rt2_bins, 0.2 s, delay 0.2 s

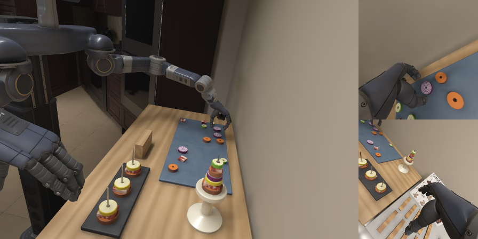R 443 -432 274, -1 0 -100, 88 48 0, 96, tips 15 -12 123, 21 106 124, 4 106 125, -13 107 122, -28 104 102. L 652 396 75, 0 0 -100, -95 -32 0, 52, tips 15 -13 125, 23 -80 125, 6 -81 126, -10 -40 66, -22 -39 60. Base. Camera 717 -625 542, -24 88 -42, 94 32 12

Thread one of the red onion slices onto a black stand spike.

0 128 128 128 128 128 128 0 128 128 128 128 128 128 128 128 128 128 128 128 128 128 128 128 128 127 128 128 128 116 128 128 128 128 128 128 128 128 128 128 128 128 128 128 128 128 128 128
